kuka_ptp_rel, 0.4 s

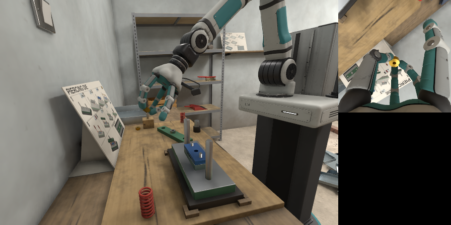R joints -1 11 118 -1 8 13, 674 14 1010, 68 1 -73, 72 -19 67, 19, tips 0 -18 146, 92 -30 144, 10 14 146, -11 15 146, -90 -29 145. Torso joints 617. Base. Camera 795 458 1112, -38 -89 -26, -91 41 -6

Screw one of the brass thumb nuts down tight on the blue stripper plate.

PTP_REL {A1 -9.11, A2 -0.21, A3 -8.91, A4 -1.09, A5 30.91, A6 7.58}
GRIP(4.5)
SET_index({index_x -2.1, index_y 1.0, index_z 0.8})
SET_middle({middle_x -0.6, middle_y -1.3, middle_z -1.1})
